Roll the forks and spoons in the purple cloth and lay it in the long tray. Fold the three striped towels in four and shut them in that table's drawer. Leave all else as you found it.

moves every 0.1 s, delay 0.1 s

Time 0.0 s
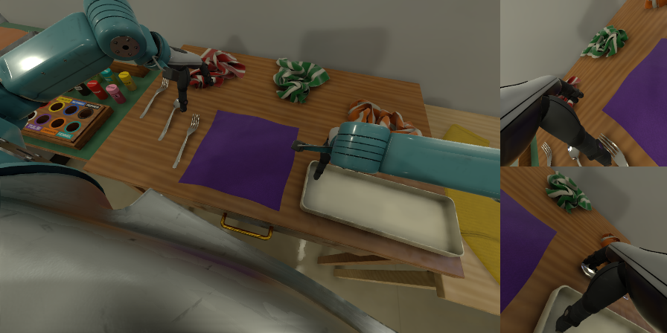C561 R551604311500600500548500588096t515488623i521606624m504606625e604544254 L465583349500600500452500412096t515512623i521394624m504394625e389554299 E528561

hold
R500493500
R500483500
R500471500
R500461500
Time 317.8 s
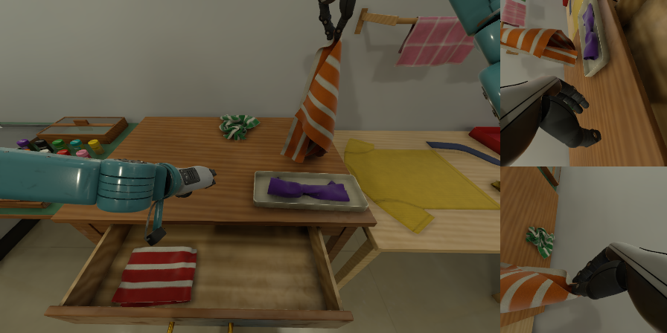C542 R552513381529584545424492565000t516539626i522551626m506550625e577514292 L465590326468582547417500444044t515483625i521424626m504423626e391531278 E500542

hold
hold
B500503500
B500511500
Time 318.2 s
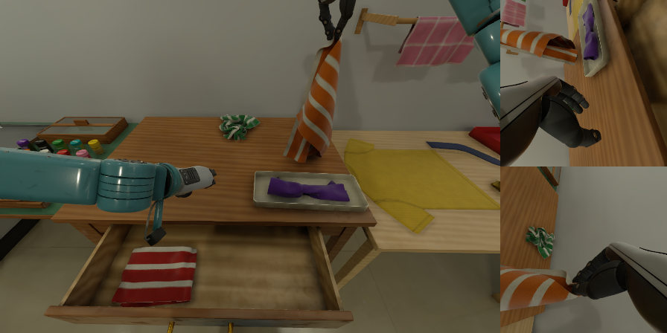C542 R552513381529584545424492565000t516539626i522551626m506550625e577514292 L465590326468582547417500444044t515483625i521424626m504423626e391531278 E500542

B500524499
B500536499
B500547499
B500555499
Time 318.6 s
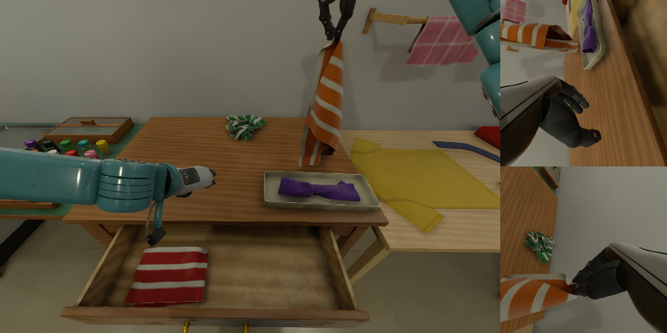C542 R552513381529584545424492565000t516539626i522551626m506550625e580514292 L465590326468582547417500444044t515483625i521424626m504423626e393531278 E500542

B500560498
B500562498
B500562499
B500559499
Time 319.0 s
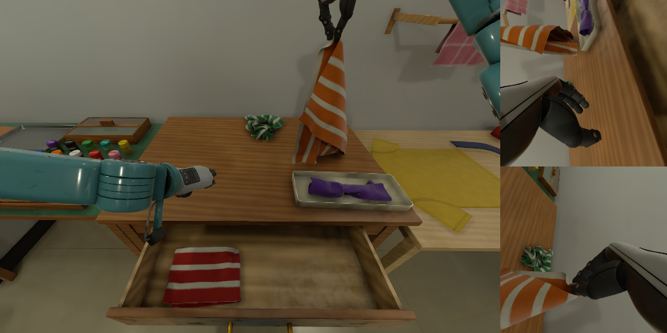C542 R552513381529584545424492565000t516539626i522551626m506550625e581514292 L465590326468582547417500444044t515483625i521424626m504423626e394531278 E500542

B500552499
B500543499
B500533499
B500521499
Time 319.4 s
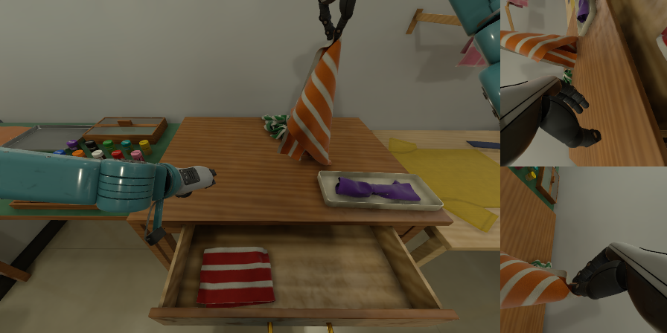C542 R552513381530584545424492565000t516539626i522551626m506550625e580514292 L465590326468582547417500444044t515483625i521424626m504423626e393531278 E500542

hold
R503500500500500501500
hold
hold
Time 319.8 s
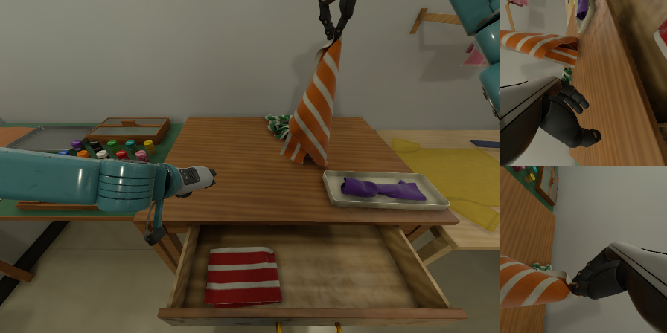C542 R552513381529584545425491565000t516539626i522551626m506550625e577514292 L465590326468582547417500444044t515483625i521424626m504423626e390531278 E500542

hold
hold
hold
hold
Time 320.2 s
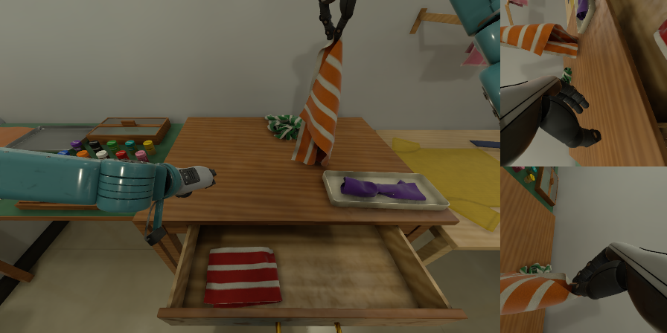C542 R552513381529584545425491565000t516539626i522551626m506550625e577514292 L465590326468582547417500444044t515483625i521424626m504423626e391531278 E500542

hold
R496499498
R491497497500501501500
R486496495499502502500
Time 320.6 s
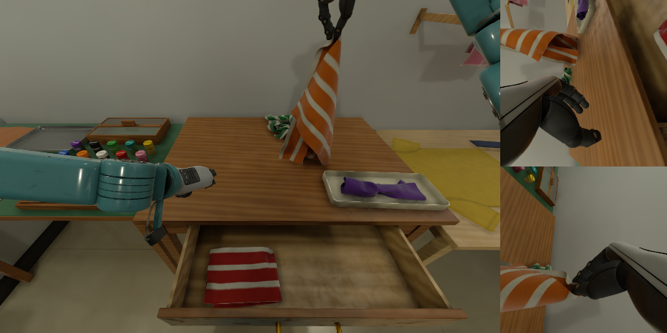C542 R551513381529585545425491565000t516539626i522551626m506550625e577514292 L465590326468582547417500444044t515483625i521424626m504423626e391531278 E500542

R482495493499502502500
R481495491499503502500
R481494491499503502500
R481494491499502503500
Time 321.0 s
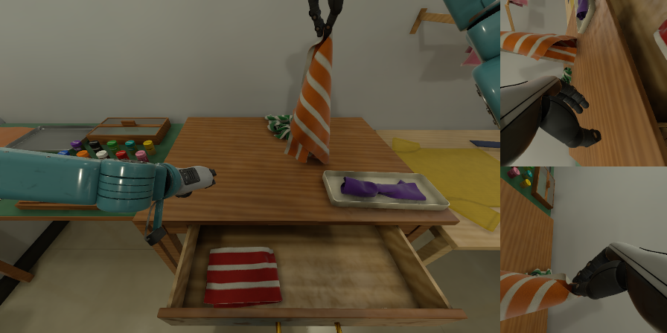C542 R543511378528586543427490568000t516539626i522551626m506550625e575513292 L465590326468582547417500444044t515483625i521424626m504423626e391531278 E500542

R481495490499502503500
R482496489499502502500
R482495489499502502500
R482495489498503503500
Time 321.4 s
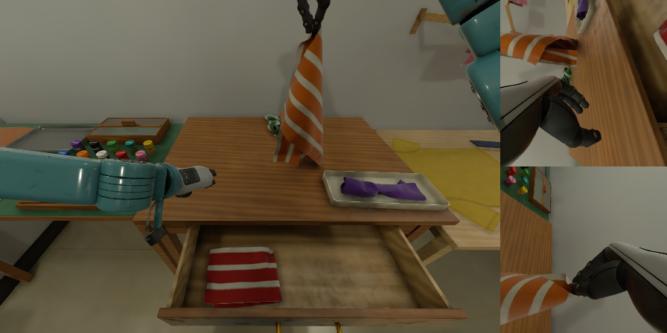C542 R535509374526587541430488570000t516539626i522551626m506550625e573512292 L465590326468582547417500444044t515483625i521424626m504423626e391531278 E500542

R483495489
R484496488498502502500
R484496487498502503500
R483496486498502503500
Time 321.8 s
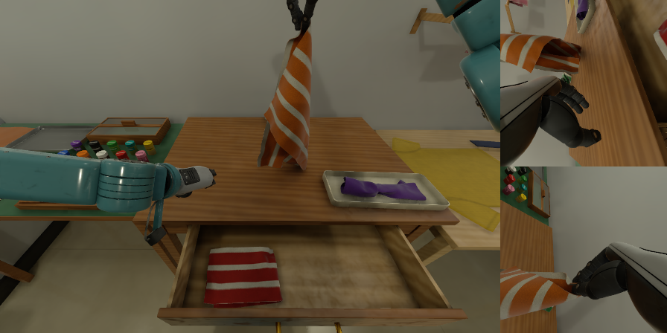C542 R528507368524589538433487573000t516539626i522551626m506550625e570511292 L465590326468582547417500444044t515483625i521424626m504423626e391531278 E500542

R484496486498502503500
R484496486499502503500
R485496486499502502500
R488497489498502502500
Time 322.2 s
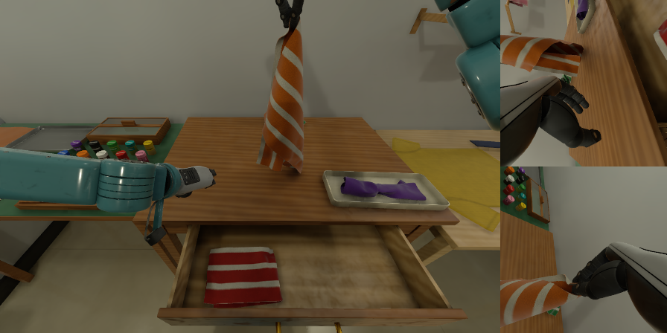C542 R521505362521591535435486575000t516539626i522551626m506550625e568510292 L465590326468582547417500444044t515483625i521424626m504423626e391531278 E500542

R492498492
hold
hold
hold
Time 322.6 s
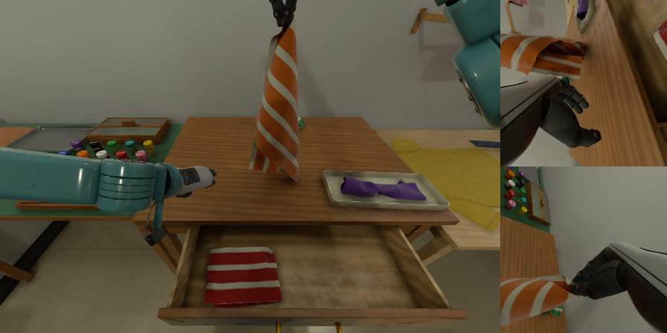C542 R518505360521592534437486576000t516539626i522551626m506550625e566509291 L465590326468582547417500444044t515483625i521424626m504423626e391531278 E500542

R500500500
hold
hold
hold
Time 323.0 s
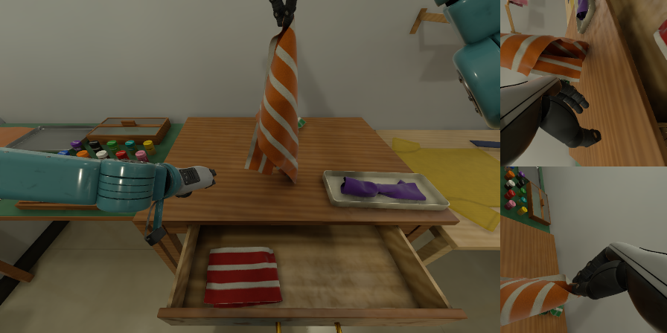C542 R518505360521592534437486576000t516539626i522551626m506550625e566509291 L465590326468582547417500444044t515483625i521424626m504423626e391531278 E500542

hold
hold
hold
hold
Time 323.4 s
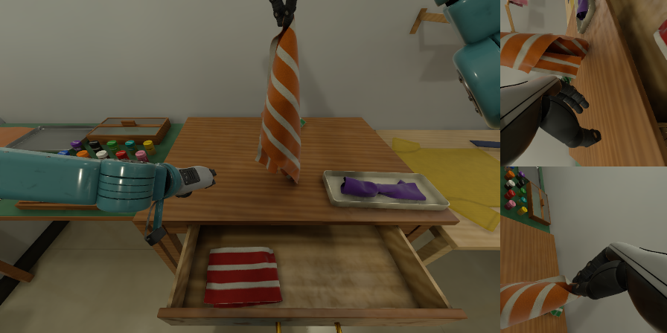C542 R518505360521592534437486576000t516539626i522551626m506550625e566509291 L465590326468582547417500444044t515483625i521424626m504423626e391531278 E500542

hold
hold
hold
hold
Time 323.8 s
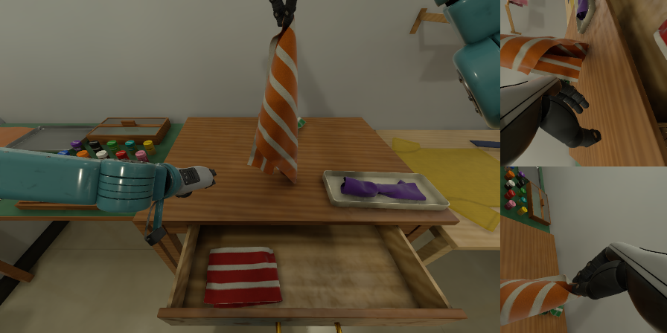C542 R518505360521592534437486576000t516539626i522551626m506550625e566509291 L465590326468582547417500444044t515483625i521424626m504423626e391531278 E500542

hold
hold
hold
hold
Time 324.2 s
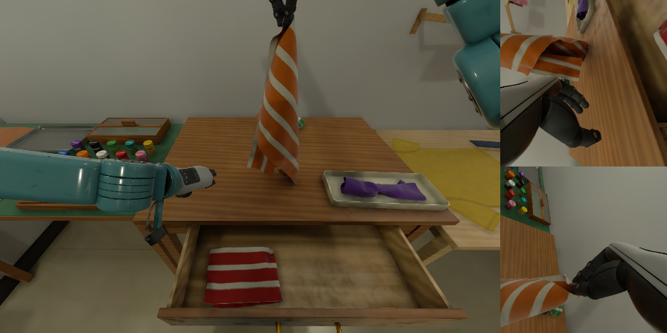C542 R518505360521592534437486576000t516539626i522551626m506550625e566509291 L465590326468582547417500444044t515483625i521424626m504423626e391531278 E500542

hold
hold
hold
hold
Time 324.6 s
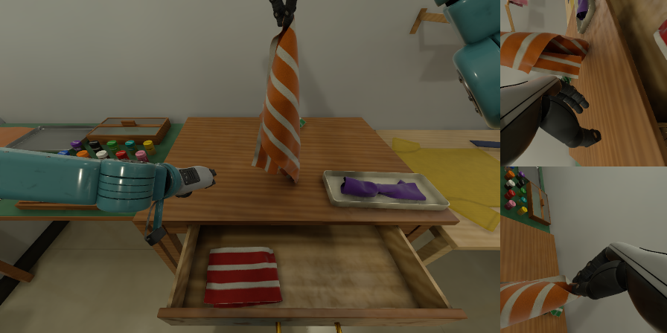C542 R518505360521592534437486576000t516539626i522551626m506550625e566509291 L465590326468582547417500444044t515483625i521424626m504423626e391531278 E500542

hold
hold
hold
hold
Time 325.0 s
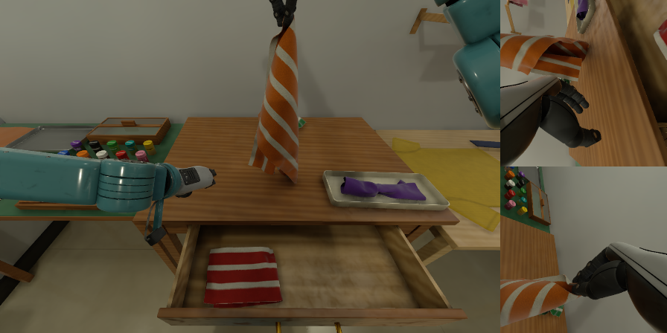C542 R518505360521592534437486576000t516539626i522551626m506550625e566509291 L465590326468582547417500444044t515483625i521424626m504423626e391531278 E500542

hold
hold
hold
hold
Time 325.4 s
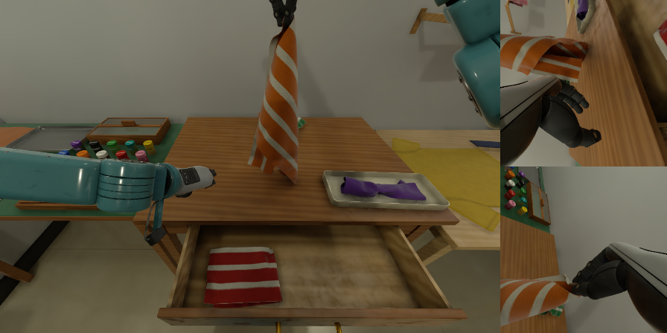C542 R518505360521592534437486576000t516539626i522551626m506550625e566509291 L465590326468582547417500444044t515483625i521424626m504423626e391531278 E500542

hold
hold
hold
hold
